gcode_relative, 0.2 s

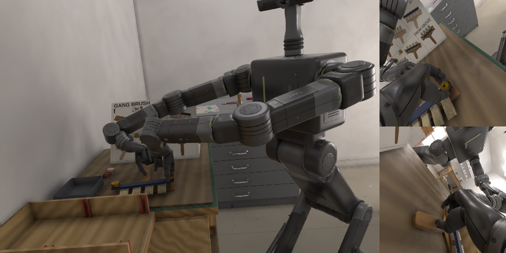R 465 -311 45, 1 47 -88, -72 61 32, 19, tips 14 23 124, 15 71 125, 6 43 74, -10 40 66, -22 39 60. L 443 -187 59, 1 -1 -100, 56 83 -1, 18, tips 14 -30 124, 25 -64 126, 7 -63 125, -10 -43 56, -22 -42 51. Base. Camera 822 660 473, -48 -84 -25, -85 52 -10

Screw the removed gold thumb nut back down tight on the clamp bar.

T1 G91 G1 X0.0 Y0.0 Z0.0 A0.0 B0.0 C0.0 S34.0
T2 G91 G1 X-1.0 Y-0.8 Z-0.1 A0.0 B0.1 C3.9 S18.1
T2 M100 (thumb) -1.9 11.2 3.0
T2 M100 (index) 1.9 -8.1 2.0
T2 M100 (middle) 0.0 -7.0 2.1
